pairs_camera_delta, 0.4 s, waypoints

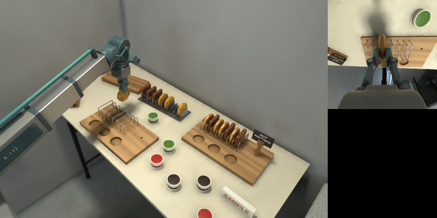R -195 -99 1172, -3 74 67, 74 47 -48, 16. Base. Camera 1636, 0 -76 -65

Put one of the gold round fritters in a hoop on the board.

position x=-89 y=+16 z=+2 rotation rx=+0.7 ry=+0.2 rz=+1.1 grip=-1 | base forward=-1 left=+0 turn_left=+0.0
